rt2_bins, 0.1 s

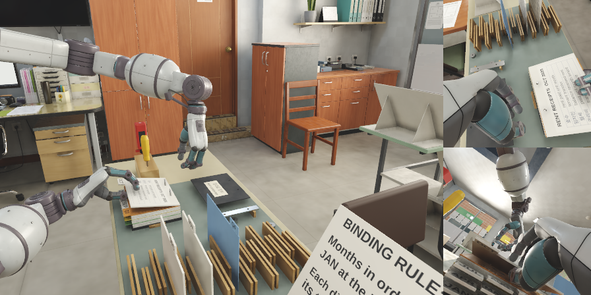R 476 338 876, 83 30 -46, 43 17 89, 12, tips 22 40 153, 35 73 155, 9 72 154. L 637 441 931, -43 29 -86, -47 73 49, 18, tips 21 -39 153, 30 -77 154, 6 -77 155. Base. Camera 751 -590 1351, 2 94 -34, 100 -2 -2

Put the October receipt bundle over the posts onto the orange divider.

0 124 126 128 127 130 128 218 128 127 128 128 128 128 128 128 128 128 128 128 128 128 128 217 128 128 128 128 128 128 128 128 128 128 128 128
